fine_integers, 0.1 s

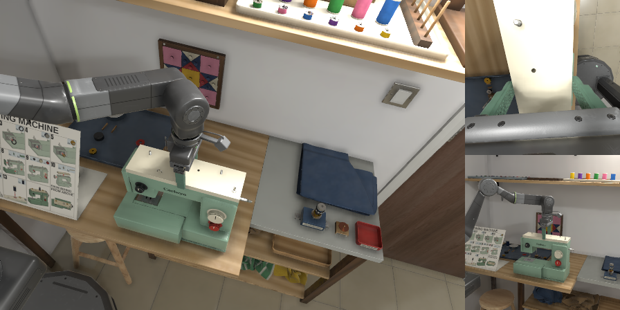R 415 -477 275, 0 -1 -100, -100 1 0, 87. Base. Camera -12 -622 892, 64 5 -77, 22 -97 12
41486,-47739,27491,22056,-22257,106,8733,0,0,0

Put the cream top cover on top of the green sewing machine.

41493,-47791,27503,22009,-22198,136,10233,-1,-1,-2
